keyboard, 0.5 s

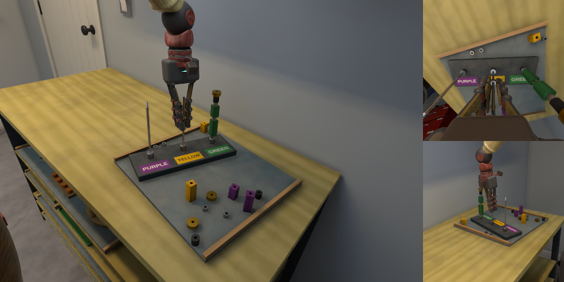R -55 367 658, 8 99 -15, 87 0 49, 12. Base. Camera 496, 4 54 84, 100 -8 0

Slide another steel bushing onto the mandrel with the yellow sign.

> a1 f47 k3 l2 x3
